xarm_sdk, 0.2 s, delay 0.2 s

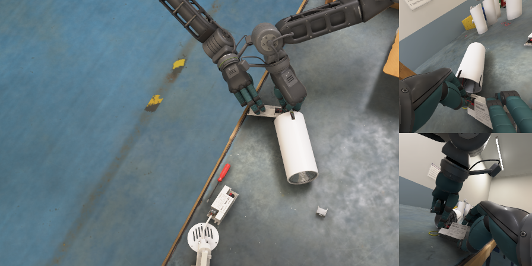R 471 211 32, 35 70 -63, 66 29 69, 34, tips 15 22 124, 23 71 125, 6 71 125, -10 43 56. L 457 283 32, 8 0 -100, -40 -91 -3, 0, tips 9 -44 123, 18 -47 124, 6 -44 67, -10 -42 59. Base. Camera 1242 498 1352, -42 -27 -87, -42 90 -8
right.set_servo_cartesian([471.2, 210.6, 32.4, 132.0, -20.8, 135.5])
right.set_gripper_position(302)
right.move_thumb(14.7, 21.8, 124.2)
right.move_index(23.0, 71.2, 125.2)
right.move_middle(6.2, 70.7, 124.6)
right.move_ring(-10.0, 43.4, 55.6)
left.set_servo_cartesian([457.4, 283.0, 32.2, -178.4, -4.2, -23.9])
left.set_gripper_position(0)
left.move_thumb(8.9, -44.1, 123.4)
left.move_index(18.1, -46.9, 124.2)
left.move_middle(6.4, -43.6, 66.8)
left.move_ring(-10.0, -41.5, 59.3)
base.move(0.0, 0.0, 0.0)

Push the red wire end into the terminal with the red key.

right.set_servo_cartesian([470.7, 211.5, 32.5, 132.0, -20.7, 135.6])
right.set_gripper_position(169)
right.move_thumb(17.6, 52.8, 114.2)
right.move_index(21.6, 55.7, 121.3)
right.move_middle(5.3, 57.4, 119.8)
right.move_ring(-9.9, 42.8, 55.8)
left.set_servo_cartesian([454.5, 289.8, 31.0, -178.4, -4.2, -23.9])
left.set_gripper_position(4)
left.move_thumb(15.4, -48.3, 122.6)
left.move_index(18.4, -43.9, 122.6)
left.move_middle(6.4, -43.5, 67.5)
left.move_ring(-10.1, -41.4, 59.7)
base.move(0.0, -0.1, 0.0)
